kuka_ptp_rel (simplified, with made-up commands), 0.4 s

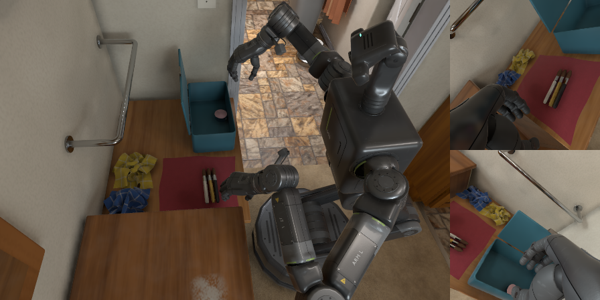R joints 114 65 -62 133 90 -103 66, 374 -238 358, -1 0 -100, 100 -2 -1, 36, tips 15 21 124, 21 72 126, 4 72 126, -13 73 121, -28 75 109. L joints 75 51 -60 137 59 -85 50, 405 122 188, 1 0 -100, -88 47 -1, 40, tips 15 -19 125, 21 -74 125, 4 -75 125, -12 -75 122, -28 -78 109. Torso joints 198. Base. Camera 502 571 1021, -6 -60 -80, -100 5 3

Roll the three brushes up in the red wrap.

R: PTP_REL {A1 -6.35, A2 -3.47, A3 -3.41, A4 6.11, A5 -7.32, A6 5.12, A7 5.62}
R: GRIP(25.3)
R: SET_thumb({thumb_x 0.0, thumb_y 4.8, thumb_z -0.4})
R: SET_index({index_x 0.0, index_y -4.5, index_z 0.0})
R: SET_middle({middle_x 0.0, middle_y -4.3, middle_z 0.1})
R: SET_ring({ring_x 0.0, ring_y -5.1, ring_z 0.0})
R: SET_little({little_x -0.1, little_y -5.2, little_z 0.0})
L: PTP_REL {A1 -0.44, A2 -4.89, A3 -2.48, A4 -0.72, A5 -5.22, A6 -3.56, A7 5.77}
L: GRIP(27.7)
L: SET_thumb({thumb_x 0.0, thumb_y -7.1, thumb_z -0.2})
L: SET_index({index_x 0.0, index_y 6.4, index_z 0.0})
L: SET_middle({middle_x 0.0, middle_y 6.9, middle_z -0.5})
L: SET_ring({ring_x 0.0, ring_y 6.9, ring_z 0.0})
L: SET_little({little_x -0.1, little_y 7.2, little_z 0.0})
